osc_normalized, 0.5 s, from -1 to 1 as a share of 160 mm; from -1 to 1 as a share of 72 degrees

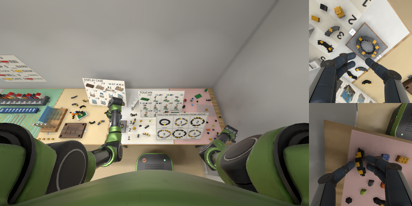R 334 -624 18, 0 2 -100, -30 95 2, 26, tips 0 -22 145, 12 21 147, -12 21 147. L 452 339 132, -1 0 -100, -61 79 1, 22, tips 0 20 146, 12 -19 147, -12 -19 147. Base. Head 0 59. Camera 101 -1 1006, 51 0 -86, 0 -100 0

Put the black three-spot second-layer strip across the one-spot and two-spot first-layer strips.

[0.000, 0.000, 0.000, 0.000, 0.000, 0.000, 0.99, 0.000, 0.051, 0.000, 0.000, -0.058, 0.001, 0.000, -0.060, 0.001, 0.000, 0.000, 0.000, 0.000, 0.000, 0.000, 0.66, 0.000, 0.000, 0.000, 0.000, 0.000, 0.000, 0.000, 0.000, 0.000, 0.000, 0.000, 0.000, 0.000, 0.000]
